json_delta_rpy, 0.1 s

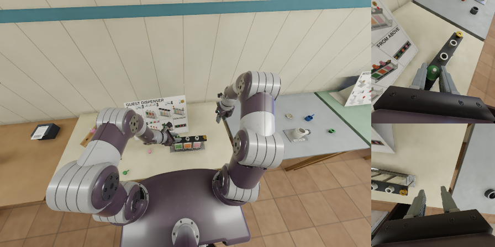R 450 -301 1067, 0 0 -100, 33 -95 0, 38. L 395 -10 1001, 29 -65 -71, -91 -41 0, 32. Base. Camera 13 -11 1710, 56 -8 -82, -14 -99 0

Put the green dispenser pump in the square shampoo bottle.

{"left": {"position": {"x": 0.0, "y": 0.3, "z": -2.0}, "rotation": {"roll": -0.2, "pitch": 0.0, "yaw": 0.0}, "grip": 0.23}}
